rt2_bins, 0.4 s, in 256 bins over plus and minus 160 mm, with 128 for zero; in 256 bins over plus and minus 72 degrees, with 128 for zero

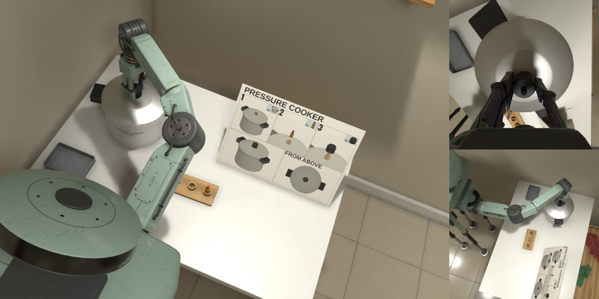R 806 216 949, 0 0 -100, 94 -33 0, 40. Base. Camera -121 -265 2185, 56 9 -83, 35 -93 13

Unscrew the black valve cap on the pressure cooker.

0 128 128 128 128 128 160 189 128 128 128
